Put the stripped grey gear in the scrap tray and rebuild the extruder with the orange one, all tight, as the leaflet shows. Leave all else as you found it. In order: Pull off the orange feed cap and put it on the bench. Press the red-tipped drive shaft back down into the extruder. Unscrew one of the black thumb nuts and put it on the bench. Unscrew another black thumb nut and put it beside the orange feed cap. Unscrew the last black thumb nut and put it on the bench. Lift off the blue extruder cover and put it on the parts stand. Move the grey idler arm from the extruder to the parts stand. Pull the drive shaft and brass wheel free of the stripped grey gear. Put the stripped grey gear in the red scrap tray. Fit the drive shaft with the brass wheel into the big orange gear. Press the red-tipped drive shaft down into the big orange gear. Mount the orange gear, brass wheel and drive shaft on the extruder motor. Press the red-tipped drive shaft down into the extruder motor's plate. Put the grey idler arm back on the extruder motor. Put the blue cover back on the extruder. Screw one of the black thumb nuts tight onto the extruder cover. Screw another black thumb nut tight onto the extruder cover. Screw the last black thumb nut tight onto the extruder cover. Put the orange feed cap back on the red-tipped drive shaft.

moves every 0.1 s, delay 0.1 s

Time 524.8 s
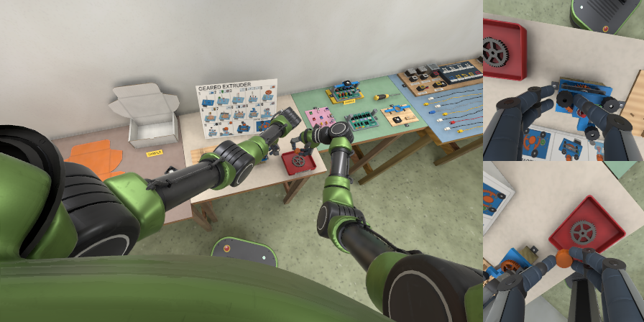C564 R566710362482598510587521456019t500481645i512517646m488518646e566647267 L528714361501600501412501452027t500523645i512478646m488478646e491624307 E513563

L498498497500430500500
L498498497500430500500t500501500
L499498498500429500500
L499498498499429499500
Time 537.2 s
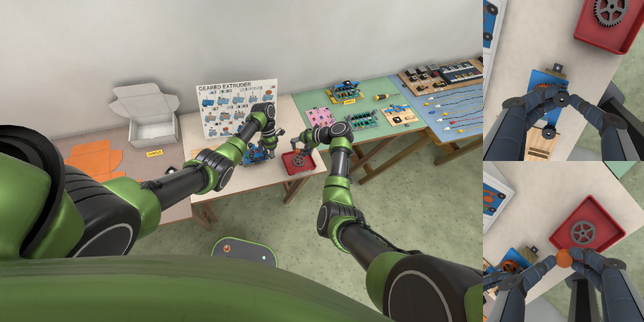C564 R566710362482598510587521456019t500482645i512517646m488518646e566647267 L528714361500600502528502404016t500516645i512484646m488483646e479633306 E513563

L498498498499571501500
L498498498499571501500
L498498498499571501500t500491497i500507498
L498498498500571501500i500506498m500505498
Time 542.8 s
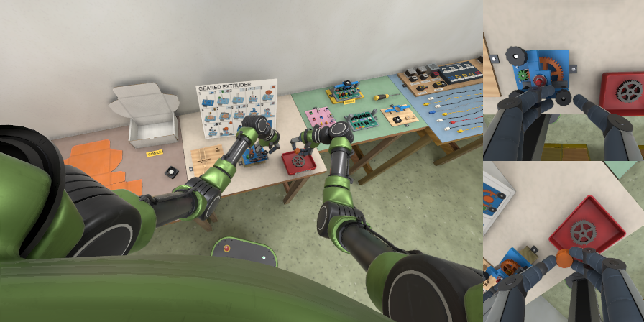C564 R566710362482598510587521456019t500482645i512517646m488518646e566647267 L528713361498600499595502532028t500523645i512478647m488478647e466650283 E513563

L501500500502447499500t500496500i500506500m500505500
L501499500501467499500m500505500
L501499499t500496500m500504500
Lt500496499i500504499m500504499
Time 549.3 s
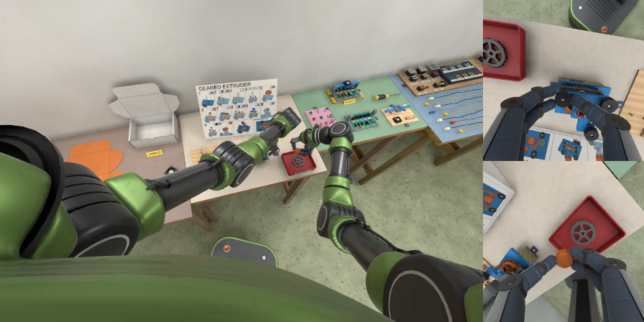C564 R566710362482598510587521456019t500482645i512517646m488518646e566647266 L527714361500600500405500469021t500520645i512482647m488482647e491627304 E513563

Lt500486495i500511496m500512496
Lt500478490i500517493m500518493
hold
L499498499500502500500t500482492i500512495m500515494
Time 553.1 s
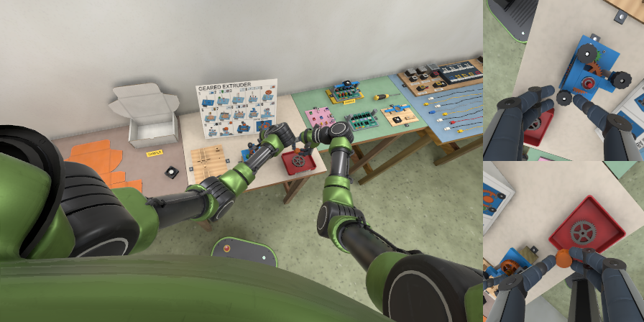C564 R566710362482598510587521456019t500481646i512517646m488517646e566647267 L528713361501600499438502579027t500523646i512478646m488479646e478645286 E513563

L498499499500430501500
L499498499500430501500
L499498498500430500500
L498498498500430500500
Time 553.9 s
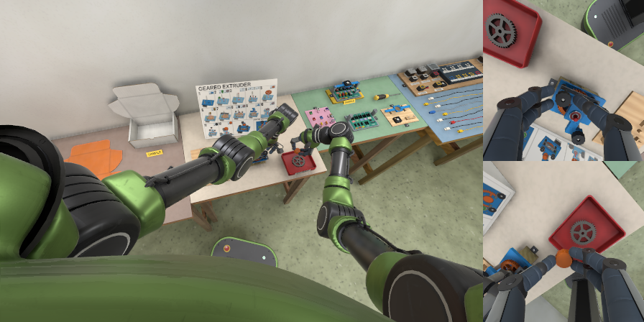C564 R566710362482598510587521456019t500481646i512517646m488517646e566647266 L528713361501600501430502429027t500523646i512478646m488479646e490623310 E513563

L499500498499430500500
L499501497499431500500
L499500498500435500500t500501500i500499500m500499500
Rt500508497 L499499497499454499500
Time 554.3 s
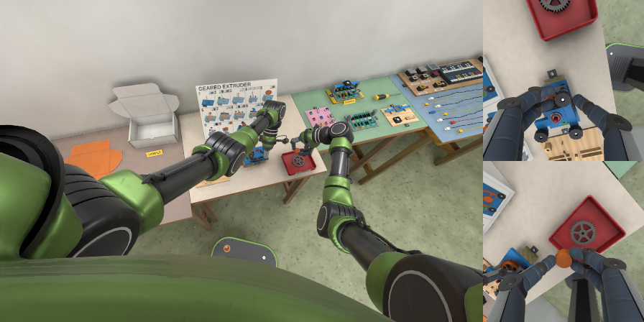C564 R566710362482598510587521456019t500481646i512517646m488517646e566647266 L528713361500600501501501400027t500523646i512478646m488478646e482629308 E513563

L498499497499474499500
L499499498m500499500
L499499499500497500500
hold
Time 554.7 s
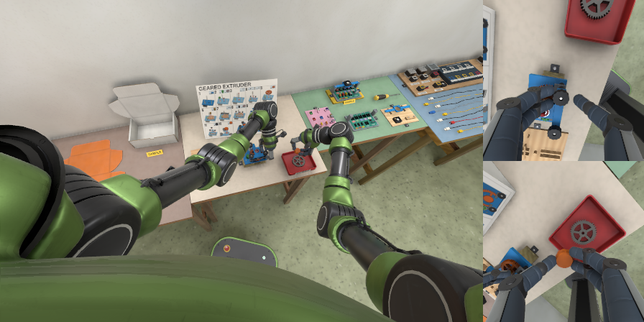C564 R566710362482598510587521456019t500482645i512517646m488518646e566647267 L528713361500600500533500405029t500524646i512477647m488477647e479633306 E513563

L499499499
hold
hold
L499499499501487500500
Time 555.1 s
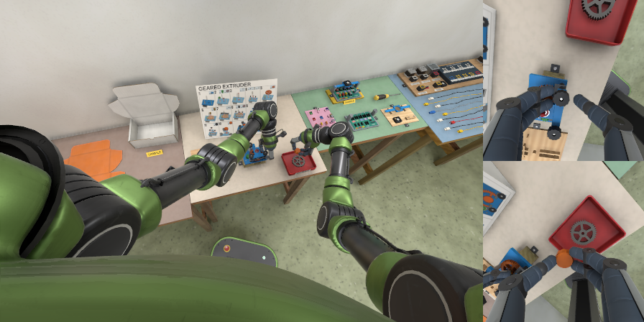C564 R566710362482598510587521456019t500482645i512517646m488518646e566647266 L528713361500600500533501406029t500524646i512477647m488477647e479633306 E513563

L499499499501467500500
L499498499500450500500
L500497499500440499500
L500497499500437499500
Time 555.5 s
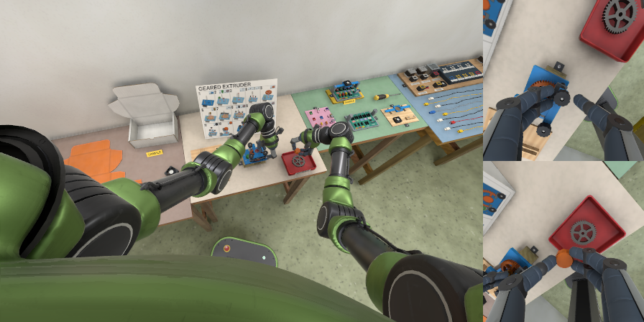C564 R566710362482598510587521456019t500482645i512517646m488518646e566647266 L528713361499600501565502424029t500524646i512477647m488477647e475638301 E513563

L499498499500436499500
L499499499500436499500
L499500499500436499500
L500501499500436499500
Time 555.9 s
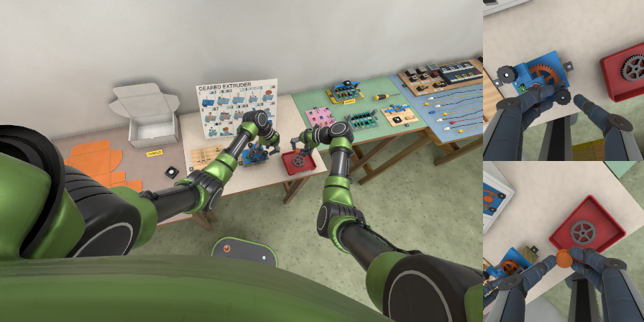C564 R566710362482598510587521456019t500482645i512517646m488518646e566647267 L528713361498600500600501495029t500524646i512477647m488477647e467648288 E513563

L500501499501436500500t500499500i500501500m500501500
L501500499501449499500t500495500i500505500m500505500
L501499499501467499500
Lt500495500i500505500m500505500
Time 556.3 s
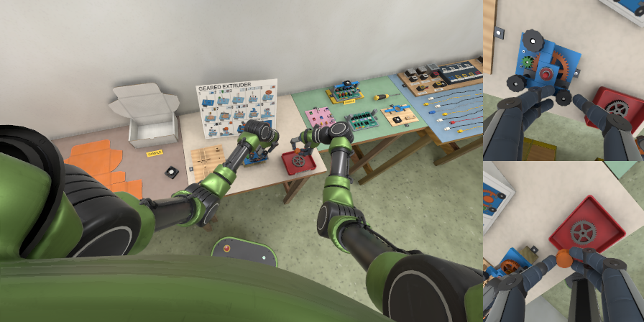C564 R566710362482598510587521456019t500482645i512517646m488518646e566647267 L528713361499600499585501553023t500520646i512481647m488480647e465651280 E513563

Lt500496498i500503499m500503499
Lt500487495i500509497m500509497
Lt500482492i500513495m500513495
L499499499t500486495i500512496m500510497
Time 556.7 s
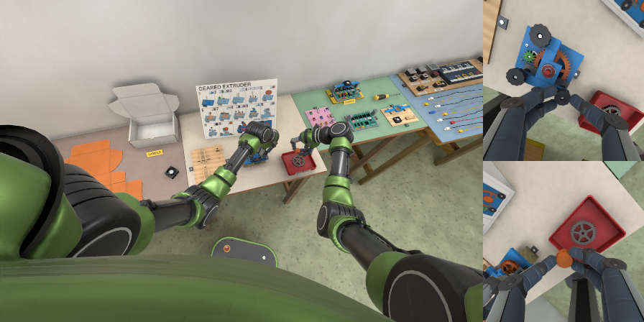C564 R566710362482598510587521456019t500482645i512517646m488518646e566647267 L528714361499600499582501557015t500516644i512483646m488485645e465651280 E513563

Lt500490496i500511496m500507498
Li500510497m500506498
Lt500491497
Li500509497m500505498
L498499500
Lt500491497
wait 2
L499499498500520500500t500488495i500510496m500507497
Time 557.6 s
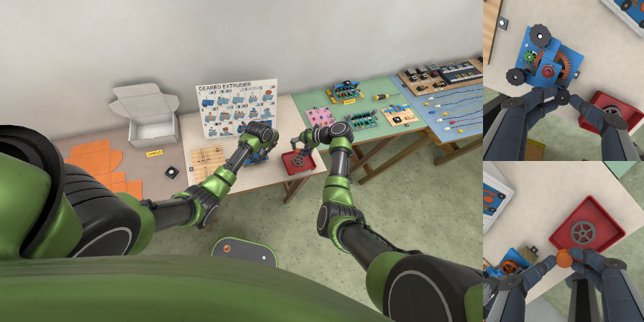C564 R566710362482598510587521456019t500482645i512517646m488518646e566647267 L528713362499600499582501557015t500517645i512483646m488485645e465651280 E513563

L499499498500540500500t500487495i500511496m500508497
L499499499500557500500
L499499499500563500500i500512496
L499499499500565499500m500505498
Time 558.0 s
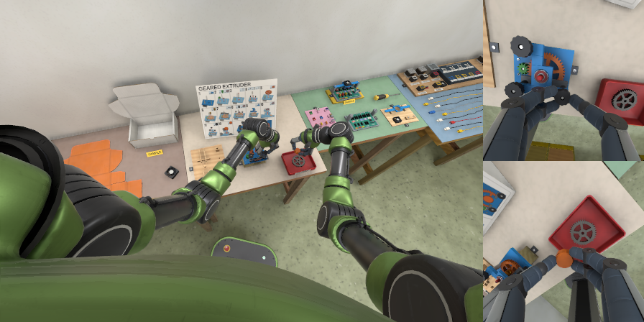C564 R566710362482598510587521456019t500482645i512517646m488518646e566647267 L528714361498600500598502518014t500516644i512483646m488488644e466650284 E513563

L499499499500565499500i500513495m500503499
L499499499500565499500t500487495i500515495m500501500
L500499500499566499500
L500499501499566499500t500490496i500517494m500497501
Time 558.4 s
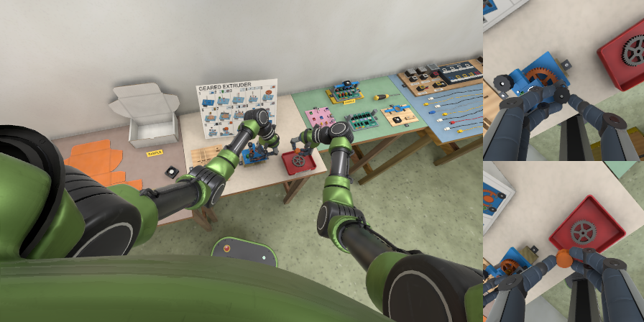C564 R566710362482598510587521456019t500482645i512517646m488518646e566647267 L528714361498600501586502449011t500514644i512480647m488492643e470644294 E513563

L500498501499563499500t500493498i500511497m500496502
L501496500499546499500t500498499i500504499m500497501
L502495500499527499500t500501500i500500499
L503495501t500503500i500500499m500493502
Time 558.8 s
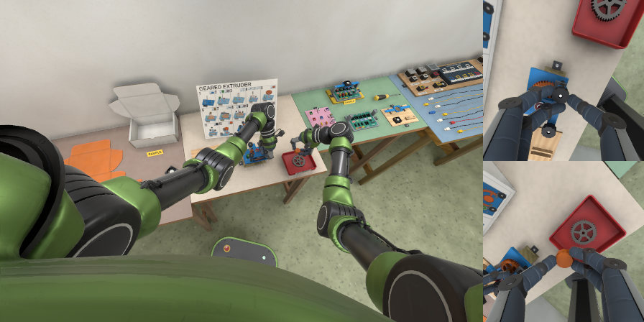C564 R566710362482598510587521456019t500482645i512517646m488518646e566647267 L527714361499600501539501408009t500514644i512477648m488497641e477636304 E513563

L503496501500505500500t500505500i500499499m500491502
hold
Li500499500m500490503
Li500500499m500489503
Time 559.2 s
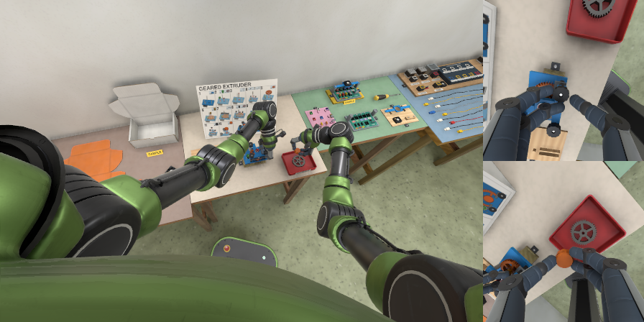C564 R566710362482598510587521456019t500482645i512517646m488518646e566647267 L527713361499600501533501406016t500518644i512476647m488494641e479634306 E513563

Li500502500m500489504
Li500502500m500488504
Lm500488505
Lm500487505
Lm500489504
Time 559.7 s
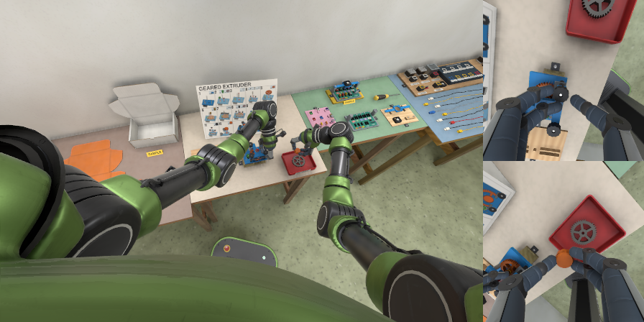C564 R566710362482598510587521456019t500482645i512517646m488518646e566647267 L528713361499600501533501406020t500519644i512477647m488487643e479633306 E513563

Lm500496501
Lt500509501i500493500m500492500
Lt500510502m500493501
Lm500493501
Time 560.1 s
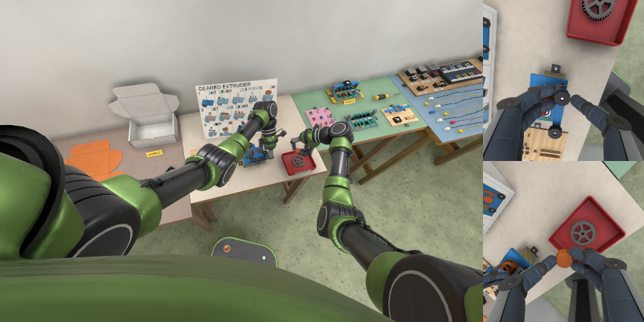C564 R566710362482598510587521456019t500482645i512517646m488518646e566647266 L528713361500600501533501406029t500522644i512475647m488478645e478633305 E513563

Lt500505501
L499499499m500497500
Lm500498500
Lt500501500
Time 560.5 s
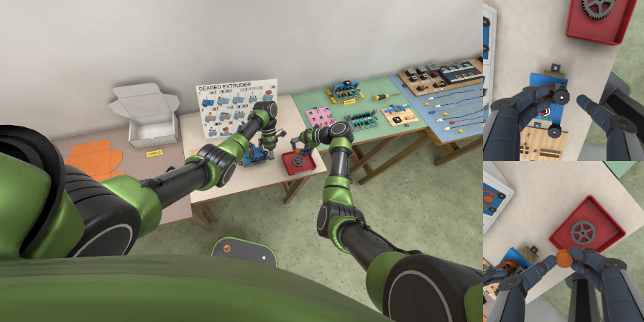C564 R566710362482598510587521456019t500482645i512517646m488518646e566647267 L528713361500600501533501406041t500529646i512471647m488472646e479633305 E513563

hold
hold
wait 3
R489494500500494498500 L494491498500497499500
R477489500500487496500 L488484497500493499500
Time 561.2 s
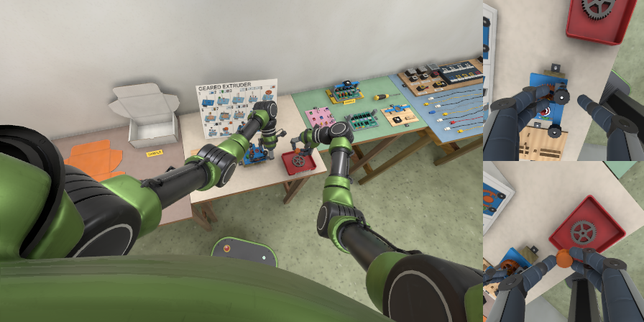C564 R566710362482598510587521456019t500482645i512517646m488518646e566647266 L528713361500600501533501406042t500530646i512471647m488471646e479633305 E513563

R464489501500481494500 L478483496501487497500
R457493501500478493500 L470488494501481497500
R452497502500477492500 L465495493500477496500
R451498502500476493500 L464498493500476496500
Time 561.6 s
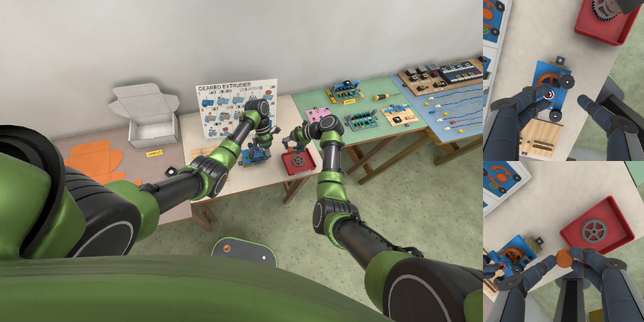C564 R555707363487599506596514475019t500482645i512517646m488518646e563646269 L521708360502600502547501412042t500530646i512471647m488471646e472640299 E513563

R451498502500476493500 L464499494499476495500
R452499502499476494500 L464500494500475495500
R452499502499476494500 L464500494499475495500
R452500501498476494500 L464500494499475495500
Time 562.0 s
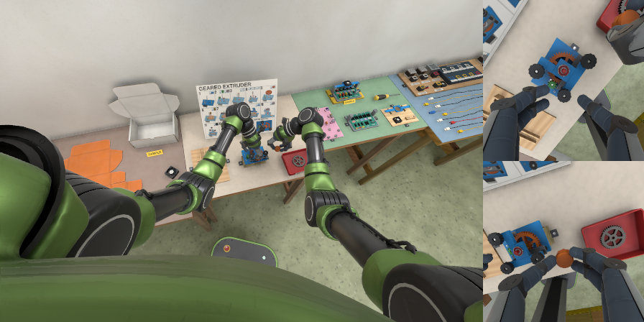C564 R540707364494600503600506502019t500482645i512517646m488518646e557644275 L510708358507600502570497428042t500530646i512471647m488471646e462648290 E513563

R452500501498476494500 L464499494498476495500
R454501501497477494500 L464499494498476496500
R459505501497480495500 L464499494498476496500
R466509501498485496500 L465500494498476496500
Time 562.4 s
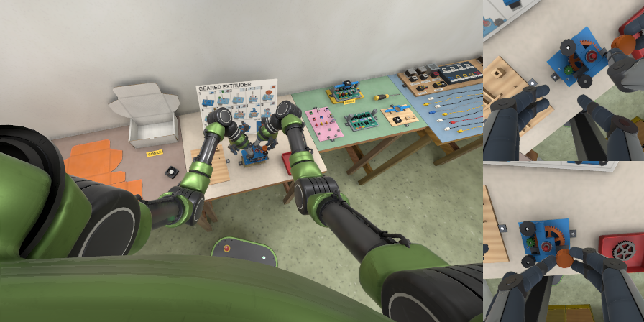C564 R524708365500600500596500529019t500482645i512517646m488518646e550638284 L498708357512599503586491451042t500530646i512471647m488471646e455652281 E513563

R479508500499491498500 L465500493498475495500
R490504499 L465500493498475495500
L465499493497476495500
L465499493497476495500
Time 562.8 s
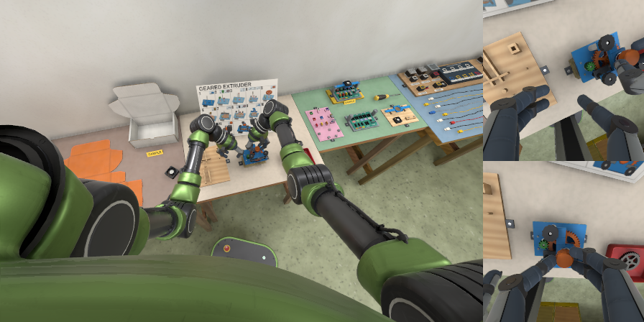C564 R517710365503600498592498539019t500482645i512517646m488518646e545632290 L485708355517598504597484480042t500530646i512471647m488471646e449655270 E513563

L465499494496476495500
L465500494496476495500
L466500494496477495500
L469500494496478496500
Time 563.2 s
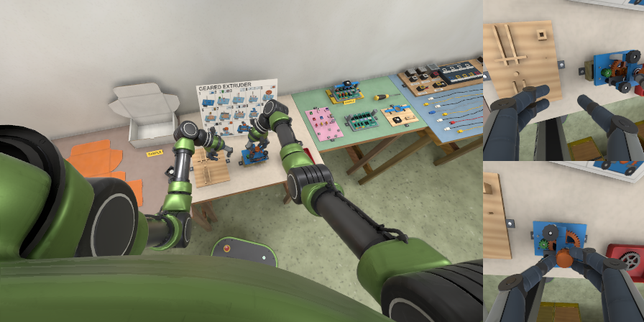C564 R517710365503600498592498539019t500482645i512517646m488518646e545632290 L473708353522597505597478508042t500530646i512471647m488471646e446657263 E513563

L479499496497485497500
L489499497
L497499498500497500500
hold
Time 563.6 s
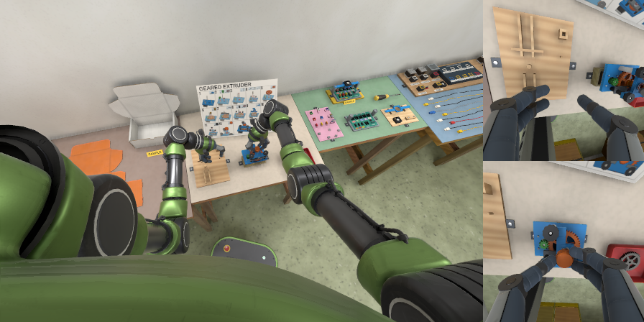C564 R517710365503600498592498539019t500482645i512517646m488518646e545632290 L468708353524597505595475521042t500530646i512471647m488471646e446657260 E513563

hold
hold
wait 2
R501499498 L502500499
hold
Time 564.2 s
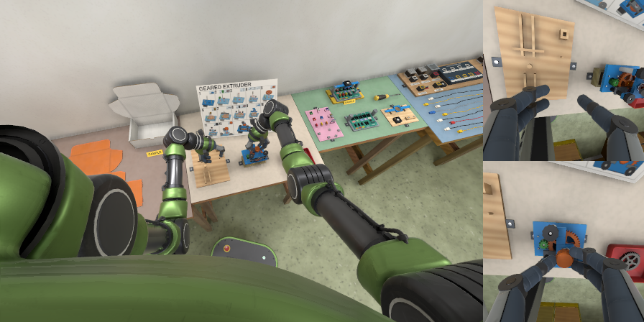C564 R517710365503600498592498539019t500482645i512517646m488518646e545632290 L468708353524597506594476522042t500530646i512471647m488471646e446657259 E513563

R501499498
hold
hold
R501499499499500501500t500511496i500494499m500491498
R502500499497500502500t500512495i500493498m500490497
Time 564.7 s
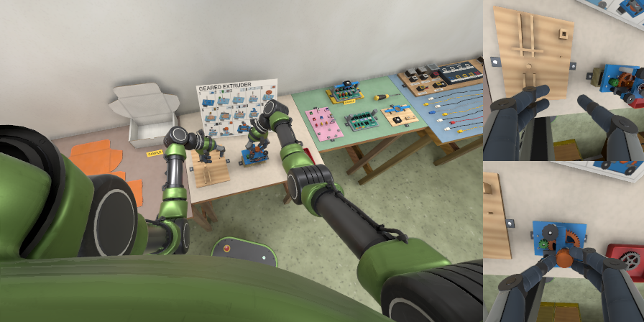C564 R517710365503600498592498539019t500482645i512517646m488518646e545632290 L468708353524597506594476522042t500530646i512471647m488471646e446657259 E513563

R502501499i500492498
R501502499m500488496
R501502499i500491497
R501502499
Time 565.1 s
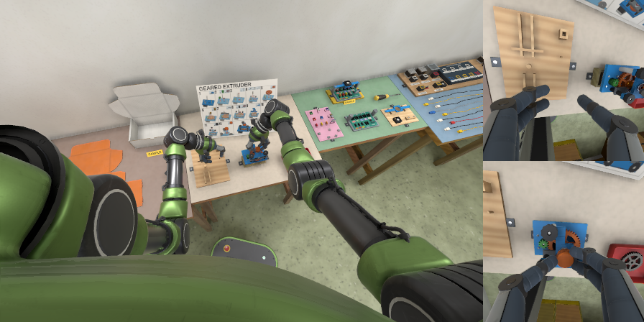C564 R518711365501600496592501539018t500483644i512517646m488518646e545630292 L468708353524597506594476522042t500530646i512471647m488471646e446657259 E513563

R501501498
hold
hold
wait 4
R500501498t500518492i500485494m500482493
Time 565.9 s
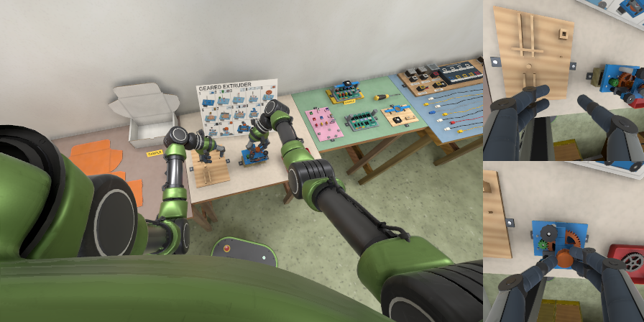C564 R518711365501600496592501539018t500483644i512517646m488518646e545629293 L468708353524597506594476522042t500530646i512471647m488471646e446657259 E513563

R499502498t500527486i500478491m500475489
R499503498i500478490m500475488
R500504498t500527486m500475488
R500505498
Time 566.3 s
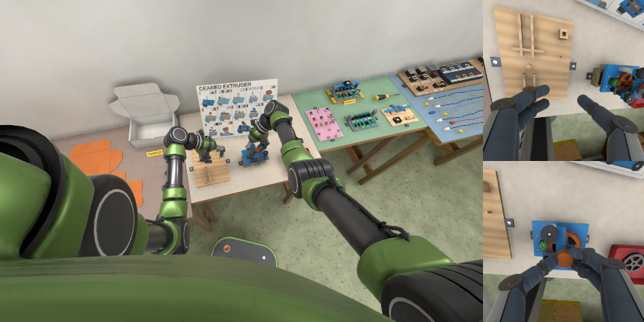C564 R518712365501600495592501539016t500484644i512516646m488517646e545629293 L468708353524597506594476522042t500530646i512471647m488471646e446657259 E513563

R501506498
R501508497
R501510497
R501512496
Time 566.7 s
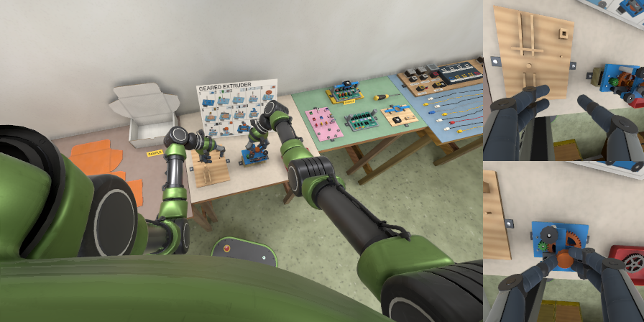C564 R518713366501600496592500539016t500484644i512516645m488517646e545628295 L468708353524597506594476522042t500530646i512471647m488471646e446657260 E513563

R501513496t500527486m500477491
hold
R502512495
hold
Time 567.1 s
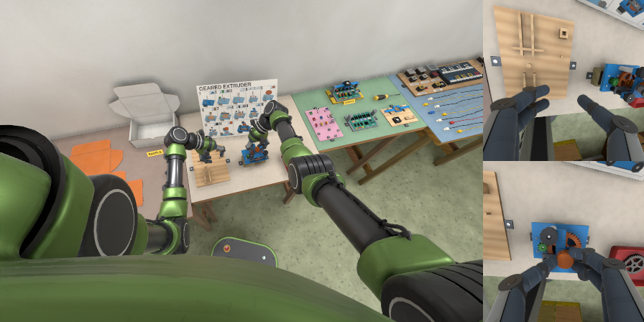C564 R517713367501600496592500539016t500484643i512516645m488518645e544627297 L468708354524597506594476522042t500530646i512471647m488471646e446657261 E513563

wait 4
R501509496
R501506496
R500503497
R500500497t500521491i500484494m500482494
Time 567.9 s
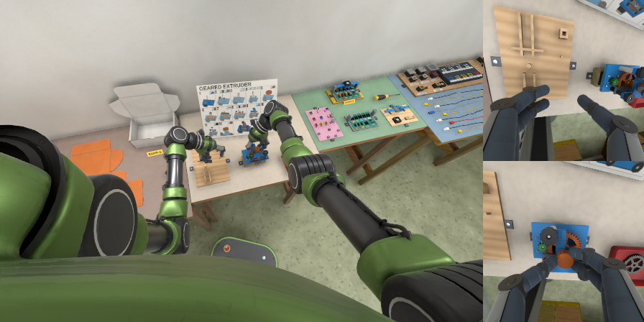C564 R518713367501600496592500539016t500484643i512516645m488518645e545627296 L468708354524597506594476522042t500530646i512471647m488471646e446657261 E513563

Rt500507497i500494498m500494498
Rt500499500i500501500m500501500
Rt500498500i500502500m500502500
Rt500497500i500503500m500503500
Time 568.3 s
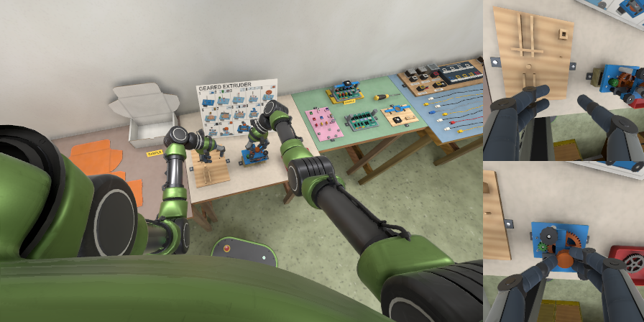C564 R517713366502600496592500539019t500482644i512518646m488519646e544628294 L468708353524597506594476522042t500530646i512471647m488471646e446657259 E513563

Rt500497500i500503500m500504500
Rt500497500i500503500
hold
hold
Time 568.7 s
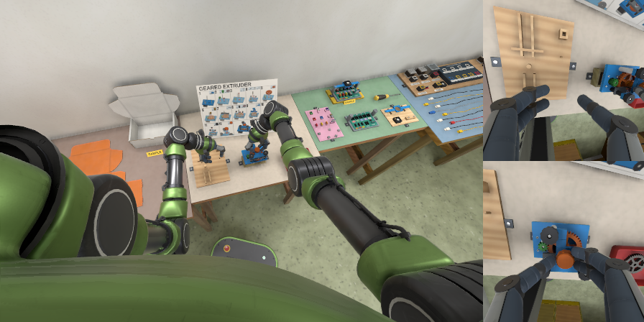C564 R517713366501600495592501539025t500479644i512521646m488522646e544628294 L468708353524597506594476522042t500530646i512471647m488471646e446657259 E513563

Rt500498500i500502500
Rt500497501i500503501m500501501
Rt500497501
Rt500497502m500501501
Rt500498501m500501500
Ri500501500
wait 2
R507490498501503501500
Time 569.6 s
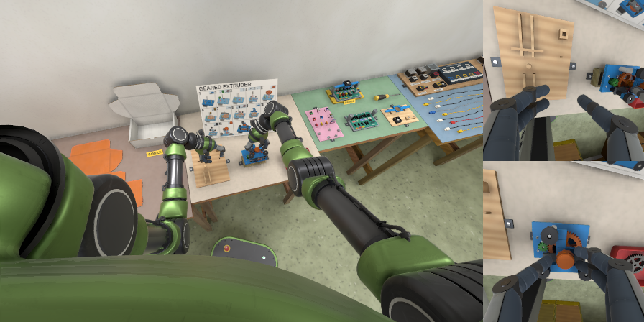C564 R517713366501600495592501539034t500474646i512525646m488525647e544628294 L468708353524597506594476522042t500530646i512471647m488471646e446657259 E513563

R515483498501507501500
R528482496502513503500
R539488495503518504500 L501499498
R547495494503522505500
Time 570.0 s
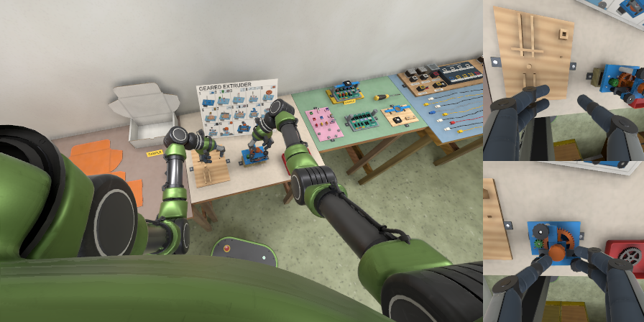C564 R524709365498600497596502528034t500474646i512525646m488525647e549635287 L468708353524597506594476522042t500530646i512471647m488471646e446657259 E513563

R549498495503524505500
R549500496502525505500
R549500496502525505500
R548500496502525506500
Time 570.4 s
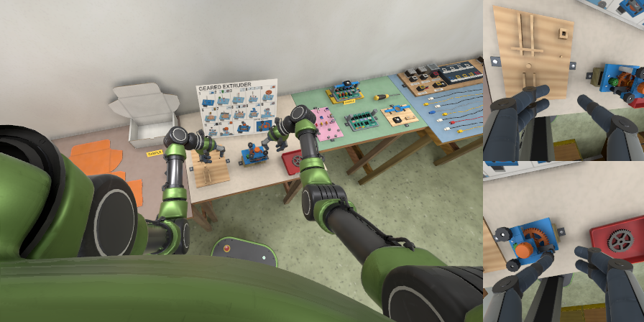C564 R538708364493600501600507504034t500474646i512525646m488525647e555641280 L468708353524597506594476522042t500530646i512471647m488471646e446657259 E513563

R548499495502524506500
R548499495501524507500
R548500495501524507500
R546502496500523506500
